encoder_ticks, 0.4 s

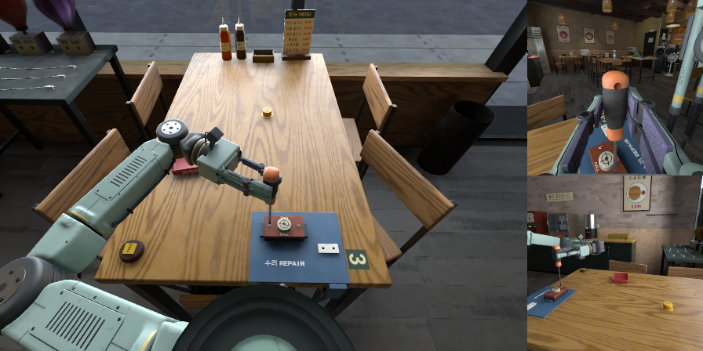R joints -79 77 91 106 16 93 87, 542 -9 203, -49 -87 -6, -87 49 0, 32. Torso joints 603. Base. Head 0 50. Camera 233 0 598, 64 0 -77, 0 -100 0
1148,2921,3084,3259,2231,3101,3042,32,603,0,0,2048,2048,2616

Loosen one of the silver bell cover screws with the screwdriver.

1147,2915,3091,3257,2241,3103,3047,0,603,0,0,2048,2048,2616
